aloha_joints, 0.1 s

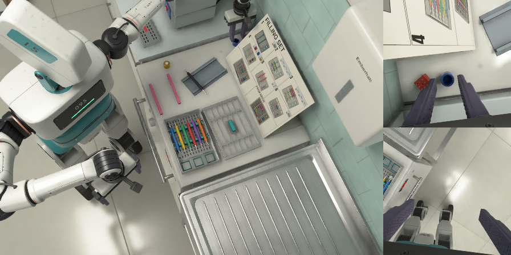R joints 128 24 -99 87 -56 98 -117, 430 -92 345, 0 0 -100, 0 -100 0, 128. L joints 78 100 -95 56 108 -75 -73, 238 757 58, 10 -6 -99, -44 -90 0, 42. Torso joints 398. Base. Camera 746 -164 1576, -22 28 -93, 73 68 3
[1.361, 1.742, -1.661, 0.982, 1.886, -1.314, -1.270, 0.33, 2.233, 0.414, -1.735, 1.523, -0.974, 1.713, -2.040, 1.00, 0.398, 0.000, 0.000, 0.000]

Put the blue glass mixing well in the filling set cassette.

[1.351, 1.736, -1.703, 0.973, 1.929, -1.270, -1.289, 0.33, 2.233, 0.414, -1.735, 1.523, -0.974, 1.713, -2.040, 1.00, 0.398, 0.000, 0.000, 0.000]
